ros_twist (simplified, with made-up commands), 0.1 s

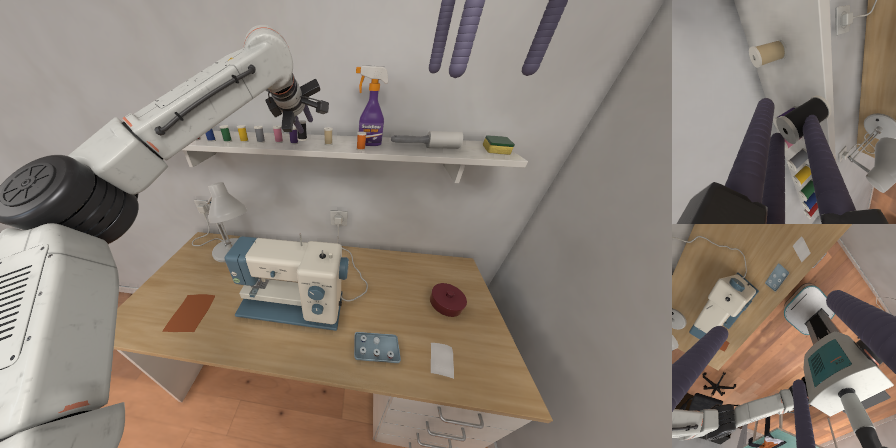R 504 -106 792, 0 0 -100, 0 -100 0, 116. L 839 216 647, 78 -1 -63, -63 0 -78, 35. Camera 143 14 795, 80 12 -59, 14 -99 0

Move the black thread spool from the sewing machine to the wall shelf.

right_twist: {linear: {x: 0.000, y: 0.000, z: 0.000}, angular: {x: 0.00, y: 0.00, z: 0.00}}
right_gripper: {position: 0.116}
left_twist: {linear: {x: 0.180, y: 0.004, z: -0.001}, angular: {x: 0.00, y: 0.00, z: 0.00}}
left_gripper: {position: 0.032}
